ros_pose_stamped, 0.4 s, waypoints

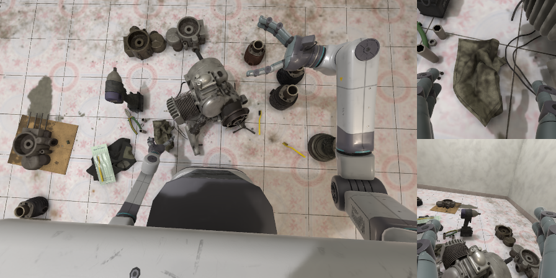R 654 -120 618, 19 98 -7, 96 -17 23, 126, tips 0 -75 146, 12 74 147, -12 74 147. L 397 326 132, 58 10 -81, 17 -98 0, 126, tips 0 74 145, 12 -73 147, -12 -73 147. Camera 329 3 1057, 9 3 -100, 4 -100 -3
right_pose: {position: {x: 0.6535, y: -0.1197, z: 0.6183}, orientation: {x: -0.504, y: -0.530, z: -0.573, w: 0.370}}
right_gripper: {position: 0.1261}
right_thumb: {thumb_x: 0.0000, thumb_y: -0.0749, thumb_z: 0.1456}
right_index: {index_x: 0.0115, index_y: 0.0736, index_z: 0.1467}
right_middle: {middle_x: -0.0115, middle_y: 0.0736, middle_z: 0.1467}
left_pose: {position: {x: 0.3975, y: 0.3264, z: 0.1316}, orientation: {x: -0.947, y: -0.083, z: -0.310, w: 0.025}}
left_gripper: {position: 0.1261}
left_thumb: {thumb_x: 0.0000, thumb_y: 0.0741, thumb_z: 0.1455}
left_index: {index_x: 0.0115, index_y: -0.0730, index_z: 0.1466}
left_middle: {middle_x: -0.0115, middle_y: -0.0730, middle_z: 0.1466}

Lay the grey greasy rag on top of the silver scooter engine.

right_pose: {position: {x: 0.6538, y: -0.1191, z: 0.6184}, orientation: {x: -0.504, y: -0.530, z: -0.573, w: 0.370}}
left_pose: {position: {x: 0.4333, y: 0.3368, z: 0.0227}, orientation: {x: -0.948, y: -0.087, z: -0.304, w: 0.025}}
left_index: {index_x: 0.0115, index_y: -0.0731, index_z: 0.1465}
left_middle: {middle_x: -0.0115, middle_y: -0.0731, middle_z: 0.1465}
